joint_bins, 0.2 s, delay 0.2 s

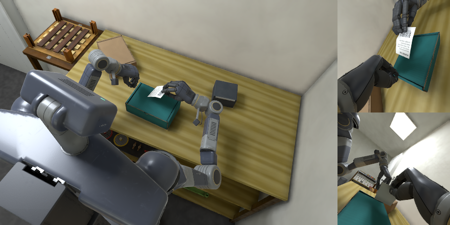R joints 41 47 -61 67 139 -77 -89, 504 -48 171, -1 89 -45, -1 45 89, 0, tips 15 42 123, 20 52 125, 4 53 125, -12 48 120, -27 49 110. L joints 21 38 -27 106 39 -100 -14, 495 118 132, 4 -3 -100, -75 66 -5, 0, tips 15 -41 124, 21 -51 126, 4 -50 125, -13 -51 122, -28 -53 109. Torso joints 544. Base. Camera -114 -290 1053, 50 17 -85, 42 -91 7

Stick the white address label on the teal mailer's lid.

122 129 129 125 129 126 127 0 128 128 128 128 128 128 128 128 128 128 128 128 128 128 128 128 128 128 128 128 128 128 0 128 128 128 128 128 128 128 128 128 128 128 128 128 128 128 128 128 128 128
